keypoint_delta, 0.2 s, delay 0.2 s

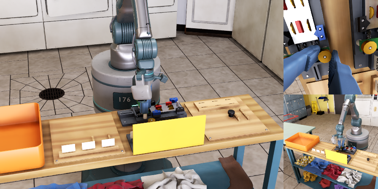R 11 859 1431, -1 100 -7, -23 -7 -97, 25. Base. Camera 1725, 0 48 87, 100 0 0

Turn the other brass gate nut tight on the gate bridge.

R499500503495499473483502537 B500500500
